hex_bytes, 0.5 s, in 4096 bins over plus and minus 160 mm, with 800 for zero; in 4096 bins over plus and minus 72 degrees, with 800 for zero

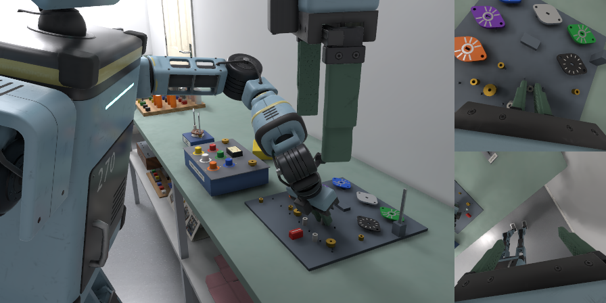R 78 106 326, 0 100 0, -2 0 -100, 110. L 217 521 822, 40 87 31, 62 0 -79, 15. Base. Camera 547, -2 37 93, 100 4 0

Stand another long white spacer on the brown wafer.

800800800800800800000846800788800800800ED2800800800
